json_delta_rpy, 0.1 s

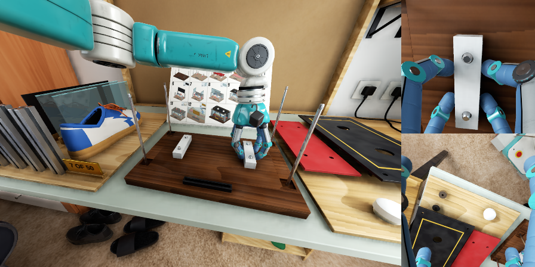R 364 -327 263, 1 -1 -100, 1 100 -1, 126, tips 0 -73 123, 72 0 123, 0 72 123, -72 0 123. L 467 79 36, -12 -16 -98, -89 45 3, 38, tips 0 26 123, 26 0 123, 0 -26 123, -25 0 121. Base. Head 30 29. Camera 156 45 245, 76 44 -48, 50 -87 0

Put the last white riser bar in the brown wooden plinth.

{"left": {"grip": 0.34, "ring": {"ring_x": -2.5, "ring_y": 0.0, "ring_z": 0.4}}}
